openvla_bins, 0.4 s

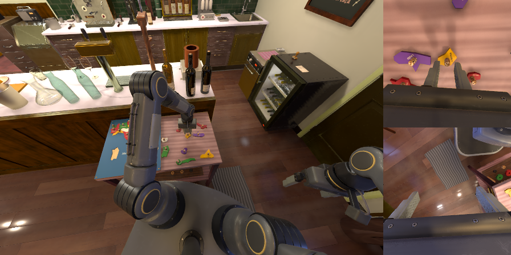R 391 210 439, 0 59 81, -96 -22 16, 110. L -26 31 869, 0 59 81, -100 -1 1, 27. Base. Camera 766, 0 -59 -81

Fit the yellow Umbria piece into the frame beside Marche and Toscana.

128 128 128 128 128 128 255 128 135 137 128 128 128 63 128 128 128
